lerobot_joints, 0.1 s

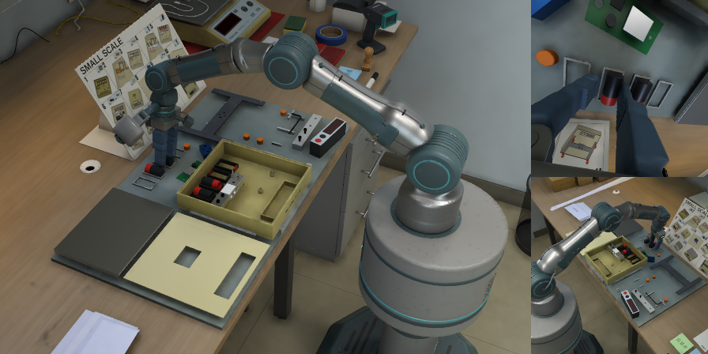R joints -3 60 58 14 62 -4, 755 89 34, 1 21 -98, -2 98 21, 32. Torso joints 69. Base. Camera -149 1273 1259, 33 -67 -66, -89 -45 1
{"j1.pos": -3.0, "j2.pos": 59.6, "j3.pos": 57.7, "j4.pos": 13.5, "j5.pos": 62.3, "j6.pos": -4.4, "grip.pos": 36, "t1.pos": 68.7, "forward.pos": 0.0, "left.pos": 0.0, "turn_left.pos": 0.0}

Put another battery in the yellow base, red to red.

{"j1.pos": -3.0, "j2.pos": 59.6, "j3.pos": 57.6, "j4.pos": 13.5, "j5.pos": 62.3, "j6.pos": -4.4, "grip.pos": 0, "t1.pos": 68.7, "forward.pos": 0.0, "left.pos": 0.0, "turn_left.pos": 0.0}
